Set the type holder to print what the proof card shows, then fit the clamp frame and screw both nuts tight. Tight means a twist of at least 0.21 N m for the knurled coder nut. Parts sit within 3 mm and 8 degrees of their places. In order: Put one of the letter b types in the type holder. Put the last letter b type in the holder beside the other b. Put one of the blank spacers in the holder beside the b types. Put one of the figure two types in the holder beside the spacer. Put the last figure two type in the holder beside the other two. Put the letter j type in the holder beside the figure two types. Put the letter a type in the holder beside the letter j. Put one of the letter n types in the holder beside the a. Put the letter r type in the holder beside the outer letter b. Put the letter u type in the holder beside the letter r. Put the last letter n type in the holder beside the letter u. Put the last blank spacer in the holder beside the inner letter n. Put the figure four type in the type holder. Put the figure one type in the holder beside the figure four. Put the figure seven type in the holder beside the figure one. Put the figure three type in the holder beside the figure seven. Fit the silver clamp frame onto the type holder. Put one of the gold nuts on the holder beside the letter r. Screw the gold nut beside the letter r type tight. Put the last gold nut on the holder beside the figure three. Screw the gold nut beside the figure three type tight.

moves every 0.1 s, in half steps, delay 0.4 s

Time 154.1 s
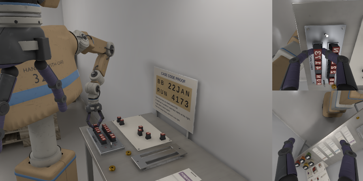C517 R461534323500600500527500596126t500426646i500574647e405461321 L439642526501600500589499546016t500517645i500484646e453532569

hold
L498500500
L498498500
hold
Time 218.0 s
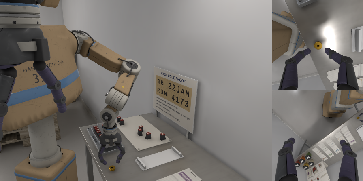C517 R461535323500600500527500596126t500426646i500574647e405461321 L474644444500600500598500520039t500528646i500472647e492549487

hold
hold
hold
hold
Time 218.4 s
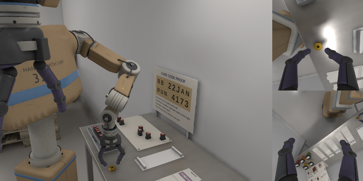C517 R461535323500600500527500596126t500426646i500574647e405461321 L474645444500600500598500521039t500528646i500472647e492550488

L499498504
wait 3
L499510504
L501520506
L501522504
L498520502
L498516502
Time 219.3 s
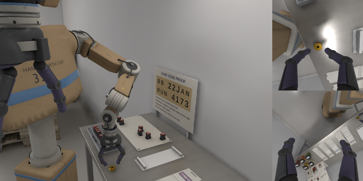C517 R461535323500600500527500596126t500426646i500574647e405461321 L474646444500600500598500521039t500528646i500472647e491551488

L498510502
hold
hold
L498498502
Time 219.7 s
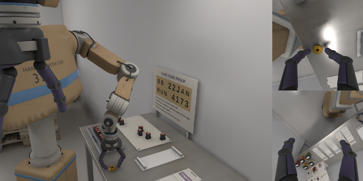C517 R461535323500600500527500596126t500426646i500574647e405461321 L474651444500600500598500521039t500528646i500472647e490553488

hold
Lt500495500i500506500
hold
Lt500495500i500506499
Lt500495500i500506499
Lt500495500i500506500
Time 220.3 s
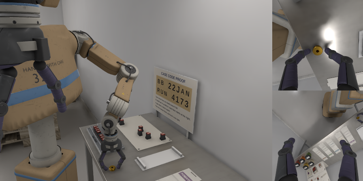C517 R461535323500600500527500596126t500426646i500574647e405461321 L474652445500600500598500521037t500527646i500473647e490554488

Lt500499500i500502500
Lt500494497i500510496
Lt500487495i500519492
L498496502t500483493i500524489
L498480502i500522491
